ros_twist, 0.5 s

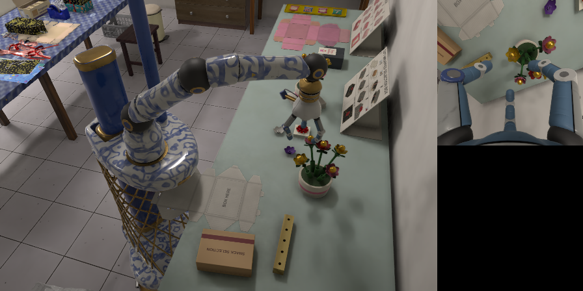R 490 358 319, 0 0 -100, 47 88 0, 70, tips 0 -43 145, 37 21 145, -37 22 146. Base. Camera 930 -366 1085, -55 45 -70, 67 74 -5

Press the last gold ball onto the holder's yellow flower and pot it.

finished: true
